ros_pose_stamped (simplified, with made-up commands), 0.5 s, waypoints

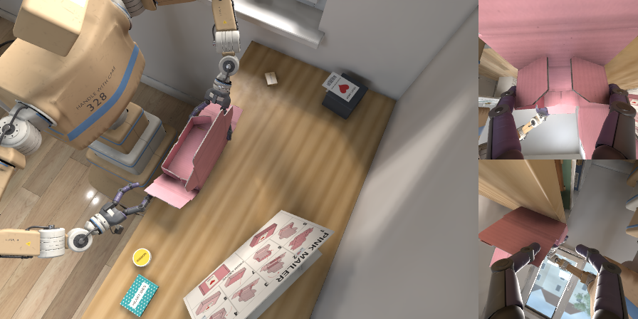R 340 -233 56, 26 92 -28, -92 16 -35, 58, tips 0 -38 146, 0 37 147. L 418 71 40, 0 -75 -66, 100 0 0, 126, tips 0 85 140, 0 -72 146. Base. Camera 755 -367 1152, -15 32 -93, 89 45 1
right_pose: {position: {x: 0.3396, y: -0.2327, z: 0.0559}, orientation: {x: -0.592, y: 0.538, z: 0.268, w: 0.537}}
right_gripper: {position: 0.0585}
right_thumb: {thumb_x: 0.0000, thumb_y: -0.0380, thumb_z: 0.1465}
right_index: {index_x: 0.0000, index_y: 0.0371, index_z: 0.1467}
left_pose: {position: {x: 0.4178, y: 0.0706, z: 0.0402}, orientation: {x: 0.646, y: 0.643, z: -0.289, w: 0.292}}
left_gripper: {position: 0.1261}
left_thumb: {thumb_x: 0.0000, thumb_y: 0.0849, thumb_z: 0.1399}
left_index: {index_x: 0.0000, index_y: -0.0722, index_z: 0.1465}
base: {forward: 0.0000, left: 0.0000, turn_left: 0.000}

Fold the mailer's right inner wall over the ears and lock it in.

right_pose: {position: {x: 0.3956, y: -0.2062, z: 0.0721}, orientation: {x: -0.792, y: 0.274, z: 0.056, w: 0.543}}
right_gripper: {position: 0.0597}
right_thumb: {thumb_x: 0.0000, thumb_y: -0.0391, thumb_z: 0.1455}
right_index: {index_x: 0.0000, index_y: 0.0373, index_z: 0.1467}
left_pose: {position: {x: 0.4176, y: 0.0704, z: 0.0393}, orientation: {x: 0.646, y: 0.643, z: -0.291, w: 0.291}}
left_gripper: {position: 0.1254}
left_thumb: {thumb_x: 0.0000, thumb_y: 0.0741, thumb_z: 0.1449}
left_index: {index_x: 0.0000, index_y: -0.0538, index_z: 0.1516}
base: {forward: 0.0000, left: 0.0001, turn_left: 0.000}
